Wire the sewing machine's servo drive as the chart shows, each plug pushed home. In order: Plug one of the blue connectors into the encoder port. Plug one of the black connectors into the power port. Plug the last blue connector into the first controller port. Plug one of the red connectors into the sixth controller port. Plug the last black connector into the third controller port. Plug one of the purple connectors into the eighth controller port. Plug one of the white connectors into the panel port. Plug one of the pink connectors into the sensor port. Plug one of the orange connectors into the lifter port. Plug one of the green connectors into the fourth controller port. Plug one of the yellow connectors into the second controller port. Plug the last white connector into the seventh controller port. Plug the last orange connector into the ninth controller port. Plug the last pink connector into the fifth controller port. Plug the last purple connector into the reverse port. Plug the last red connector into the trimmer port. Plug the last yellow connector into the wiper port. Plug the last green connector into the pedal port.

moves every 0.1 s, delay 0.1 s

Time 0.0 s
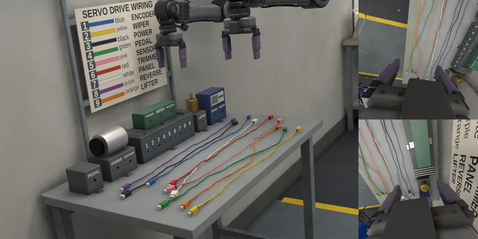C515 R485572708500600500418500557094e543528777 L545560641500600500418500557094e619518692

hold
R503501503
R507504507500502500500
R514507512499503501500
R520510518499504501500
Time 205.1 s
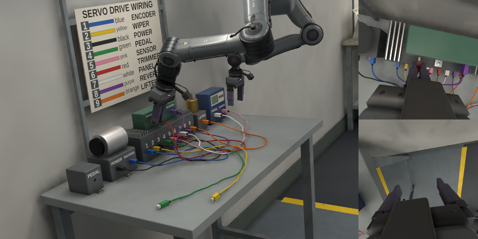C515 R553642819492600504555501584094e644566800 L465612669466591523557500582011e555544620

L494498505500500500500
L493498505
hold
hold
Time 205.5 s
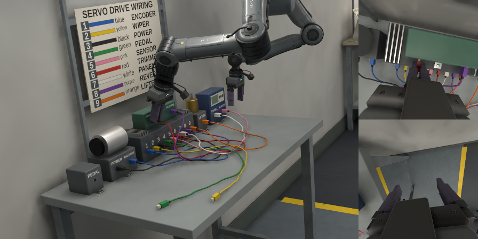C515 R553642818492600504555501584094e644566800 L464612670468592522557500582011e552544621

L493499505502500503500
L491500507503500504500
L489500508503499504500
L488500509
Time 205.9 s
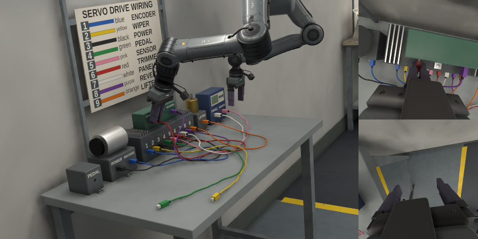C515 R554642818492600504555501584094e644566800 L464613670466591524557500582011e553544621

L489499508502500502500
L492499506
L496500503501500501500
L501500499499500500500
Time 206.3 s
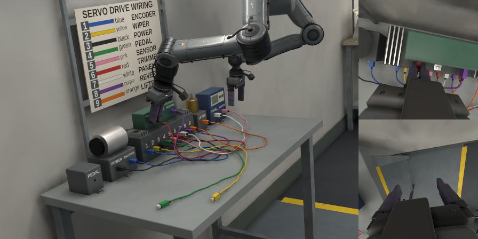C515 R554642818492600504555501584094e644566800 L463613671466591524557500582011e552545621

L502500498499500499500
hold
hold
hold
L502500499500500500510
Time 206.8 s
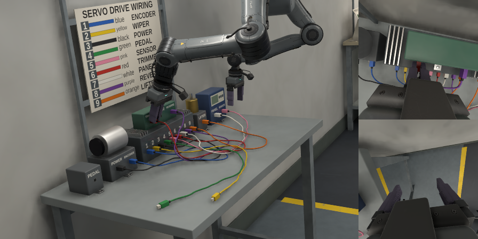C515 R553642819491600504555501584094e644566800 L463613671467591523557500582011e552544621

L502500499500500500506
hold
hold
hold
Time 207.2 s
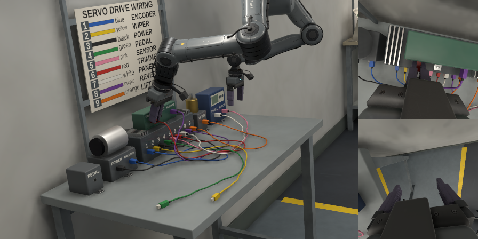C515 R553642819491600504555501584094e644566800 L463613671466591524557500582012e553544621

hold
L500500499
L505497496
L512493491500499500500
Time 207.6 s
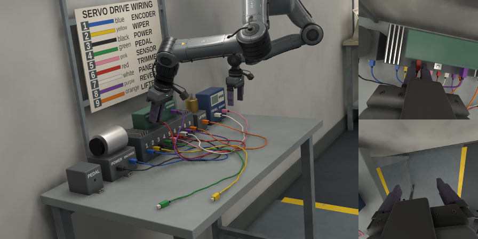C515 R553642819491600504555501584094e644566800 L464613670467591523557500582017e553544621

L521489484500497500500
L527487477500494500500
L528489468500489500500
L526492460500485500503
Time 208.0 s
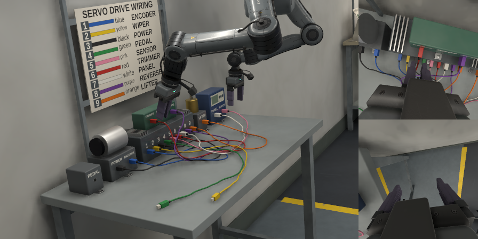C515 R553642819492600504555501584094e644566800 L473608664465591522553500585017e563540617

L521498455500483500500
L515504453500482500500
L511507455500482500500
L510508456500482500500
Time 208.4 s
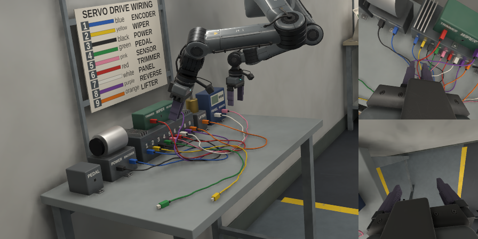C515 R553642819492600504555501584094e644566799 L483607645461591513530500595020e582539619

L509508458499482500500
L508509459499482500500
L508508460500482500503
L508508460500481501500
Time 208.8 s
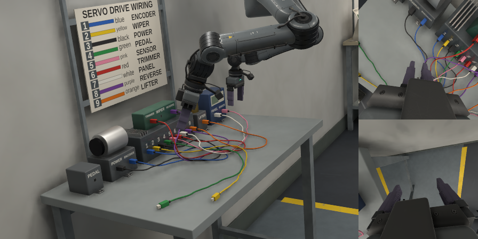C515 R553642819492600504555501584094e644566800 L489610626459591501503500600020e591540623

L509508460499481501500
L509508461499482500500
L509507460500482500500
L509507459500482500500
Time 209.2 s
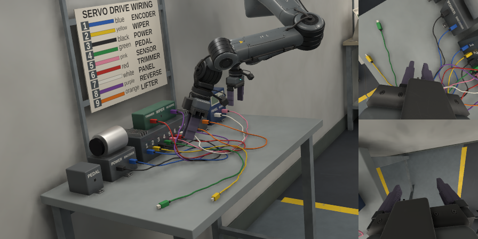C515 R553642819492600504555501584094e644566800 L494614609460591489474500597023e595542626

L509508459499482500500
L509509459499482500500e498501500
L510511458500482500500
L511514456500482500500
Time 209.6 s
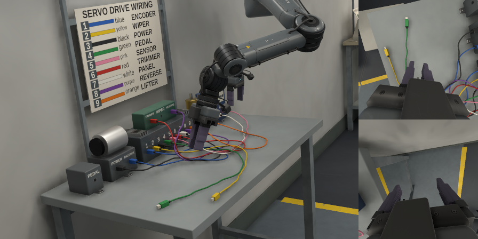C515 R553642819491600504555501584094e644566800 L499618591465591478448500586023e595543627

L512519456499483501500
L513523458499483501500
L512525466499486500500
L509523475499490500500
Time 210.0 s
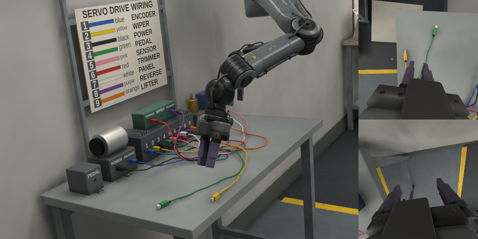C515 R553642819492600504555501584094e644566800 L505626571471591470427500568023e591546627

L506518483500494500500
L504513489500497500500
L502507493
L501504497
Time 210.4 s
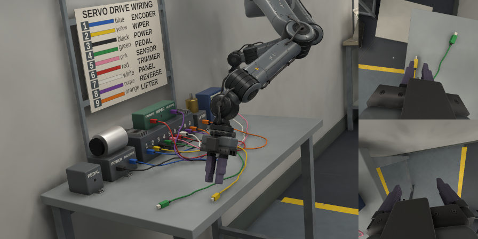C515 R553642819492600504555501584094e644566800 L509634563474591467420500560023e587548627

hold
L500500500
hold
hold
L500505500500498500500
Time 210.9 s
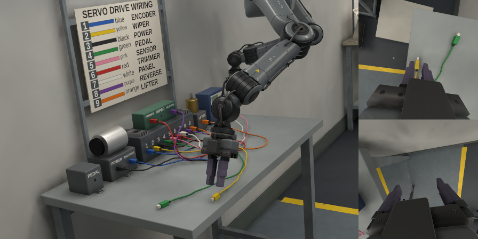C515 R553642819492600504555501584094e644566800 L509635562474591466420500560023e586548627

L501510500500496500500
L501513500500496500500
L500514500500497500500
L500511500
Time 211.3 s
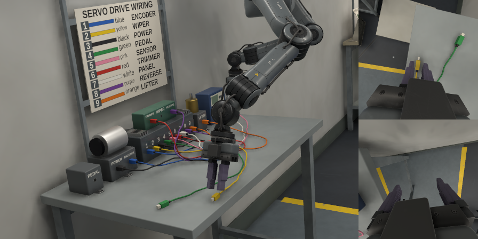C515 R553642819492600504555501584094e644566800 L509639562476591465417500556023e585550628

L500507500
hold
L500501500
L500500500500499500477
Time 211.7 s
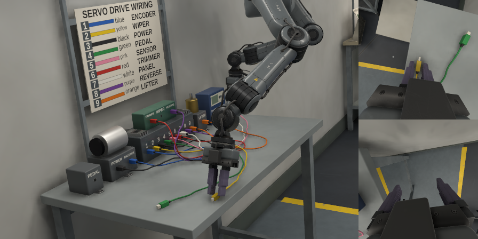C515 R553642819492600504555501584094e644566800 L510643562476591465417500555023e583551629

hold
hold
hold
hold
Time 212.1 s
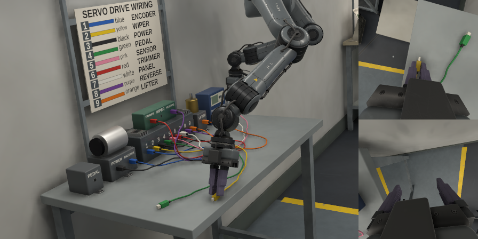C515 R553642819492600504555501584094e644566800 L510643562477591465416500555012e583551629

hold
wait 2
L499493501
L499484503500501500500
L499474505500504500500e513489494
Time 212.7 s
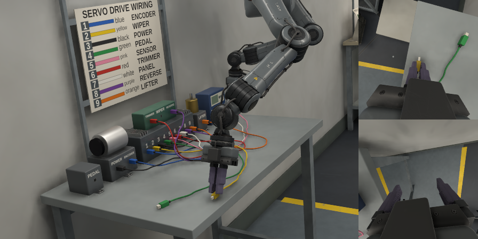C515 R553642819492600504555501584094e644566800 L509640562477591465416500555011e584551629

L498466508500508500500
L497460515500511500500
L496460525500514500500
L495469537500516500500
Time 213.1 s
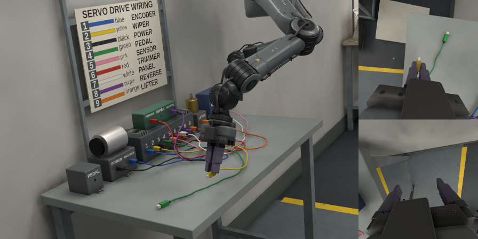C515 R553642818492600504555501584094e644566800 L508624568472590468425500566011e591546627

L494478544501517500500
L494487548501517499500
L494493548500518500500
L494496547500518500500e509509512
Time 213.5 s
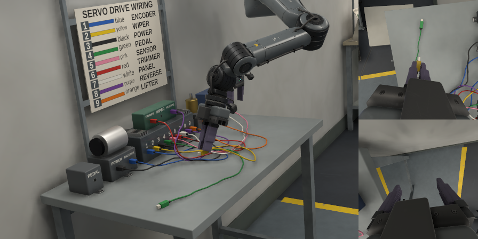C515 R553642819492600504555501584094e644566800 L504616587465591476444501583011e599543628

L495498546501518500500e506511512
L494498545501518500500
L495497544500518500500
L496497543500518500500
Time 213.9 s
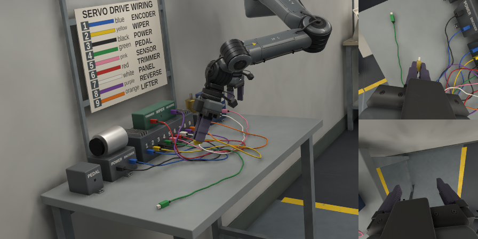C515 R553642819492600504555501584094e644566800 L501614607460591486469501595011e602546632

L496498544501518500500
L496497544501517500500
L496496544500517500500
L496497544500518500500
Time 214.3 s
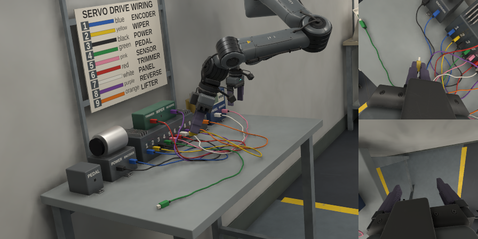C515 R553642819492600504555501584094e644566800 L498613627458591498496500600011e602545632

L495497545501518500500
L495497547501518500500
L496497548500517500500
L494497549500517500500
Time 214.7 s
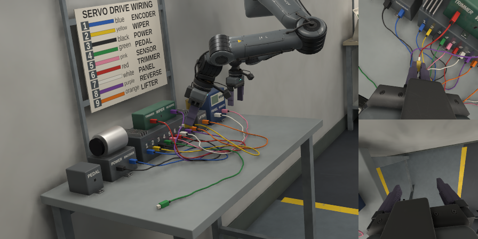C515 R553642819492600504555501584094e644566800 L495612647459591510523500597011e598546631

L491497550500517499500
L485498548500516500500e459502488
L482500545501515500500e455501489
L481501537501512500500e458504496
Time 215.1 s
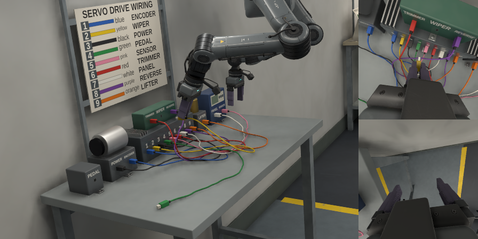C515 R553642819491600504555501584094e644566800 L488611669463591519547501588011e585548626

L482501528500508500500e465507502
L486501520500505500500
L489501512
L493500507
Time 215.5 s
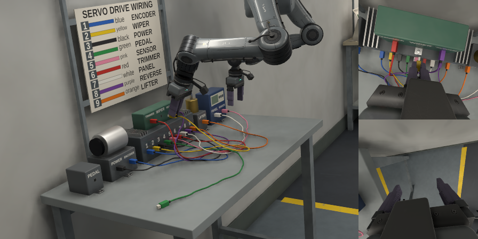C515 R553642819491600504555501584094e644566800 L481611680465591524557501582011e569551625

L496500504
hold
hold
hold
L496501500
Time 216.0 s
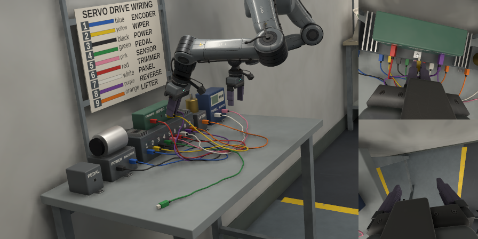C515 R553642819492600504555501584094e644566800 L479611681465591524557500582011e566552626

L492501501500500499500
L492500502
L492500503
L494501505
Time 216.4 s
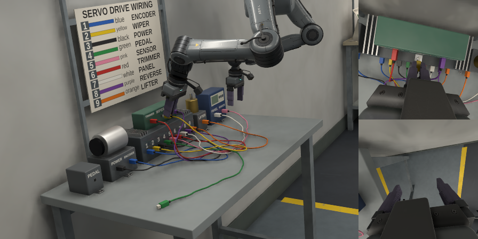C515 R553642819491600504555501584094e644566800 L476612682466591524557500582011e563552626

L494500505
L494499504
L494498504
L493498505
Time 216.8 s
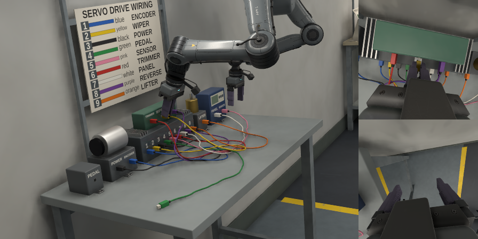C515 R553642818492600504555501584094e644566800 L474612683467591523557500582011e559553627

L493499505
hold
hold
hold
L493499505502500503500
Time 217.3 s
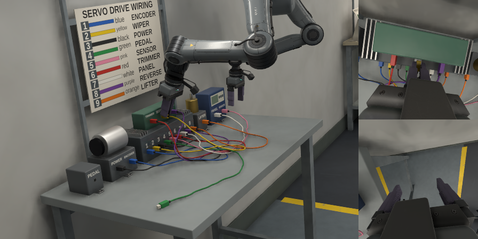C515 R554642818492600504555501584094e644566800 L474612684467592523557500582011e558553627

L491500507503500504500
L489500508503500504500
L488500509503500504500
L490499507
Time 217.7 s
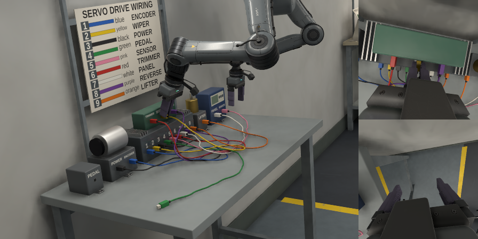C515 R554642818492600504555501584094e644566800 L473612684465590524557500582011e559554628

L491499507
L496499503501499501500
L501500499500499499500
L502500499
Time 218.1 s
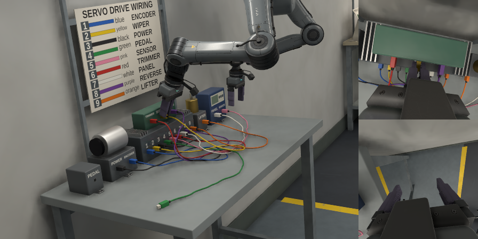C515 R554642818492600504555501584094e644566800 L473612684465591524557500582011e559554628

L501500499500500500500
L501500499
hold
L501500499499500500510
